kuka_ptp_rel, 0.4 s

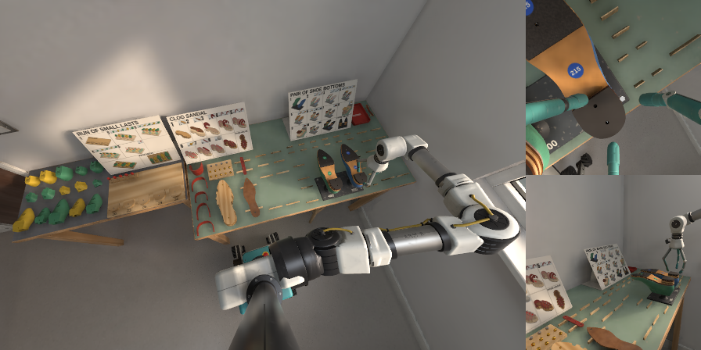R joints 39 113 -61 99 -84 67 -32, 287 -653 946, -1 -16 -99, -91 -41 8, 71, tips 0 -41 199, 36 21 199, -36 21 199. Torso joints 378. Base. Camera 51 -30 1880, 39 -11 -91, -29 -96 -1

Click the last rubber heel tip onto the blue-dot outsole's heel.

PTP_REL {A1 0.59, A2 2.15, A3 3.34, A4 0.34, A5 1.97, A6 3.83, A7 -1.27}
GRIP(98.4)
SET_thumb({thumb_x 0.0, thumb_y -15.8, thumb_z 0.0})
SET_index({index_x 13.4, index_y 7.3, index_z 0.0})
SET_middle({middle_x -12.6, middle_y 7.4, middle_z 0.0})
